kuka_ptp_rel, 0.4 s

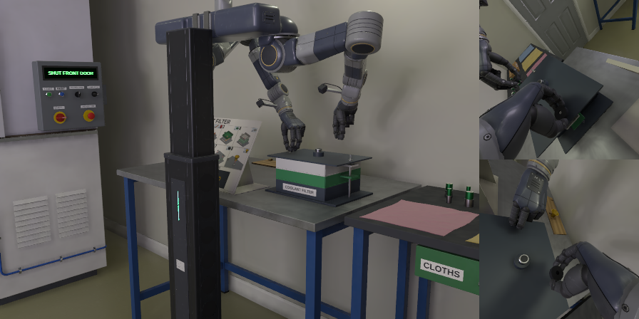R joints 85 97 -111 119 103 -34 -27, 373 -243 1078, 0 0 -100, 65 76 0, 23, tips 15 26 124, 24 64 126, 6 64 125, -10 43 56, -22 42 51. L joints -1 112 -146 103 25 14 67, 317 -53 1021, 0 0 -100, 25 97 0, 22, tips 15 -28 124, 24 -66 125, 5 -64 125, -10 -43 56, -22 -42 51. Torso joints 732. Base. Camera -962 -1181 1270, 66 73 -17, 74 -67 -1

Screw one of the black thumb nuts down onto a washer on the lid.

R: PTP_REL {A1 0.07, A2 0.01, A3 0.00, A4 0.06, A5 0.00, A6 0.01, A7 -0.02}
R: GRIP(8.3)
L: PTP_REL {A1 -1.18, A2 -4.11, A3 4.01, A4 -11.00, A5 -25.77, A6 20.39, A7 4.84}
L: GRIP(7.0)
L: SET_thumb({thumb_x -0.9, thumb_y 7.9, thumb_z 3.2})
L: SET_index({index_x 0.0, index_y -2.2, index_z 0.8})
L: SET_middle({middle_x 0.7, middle_y -3.6, middle_z 1.5})
